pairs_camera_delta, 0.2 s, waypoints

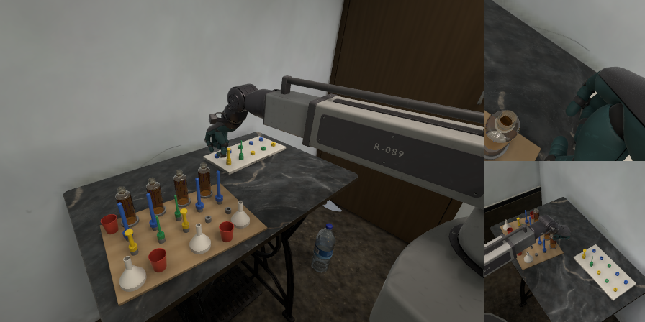R -86 -19 798, -6 92 38, -60 -34 72, 12, tips 17 26 104, 18 70 105, 7 36 87, -8 32 78, -18 32 70. Base. Camera 499, 1 -88 -48

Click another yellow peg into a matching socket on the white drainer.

position x=-15 y=+19 z=-49 rotation rx=+0.0 ry=+5.7 rz=+3.1 grip=-1 thumb thumb_x=-1 thumb_y=+0 thumb_z=+0 middle middle_x=+0 middle_y=+0 middle_z=+0 ring ring_x=+0 ring_y=+0 ring_z=+0 little little_x=+0 little_y=+0 little_z=+0 | base forward=+0 left=+0 turn_left=+0.0
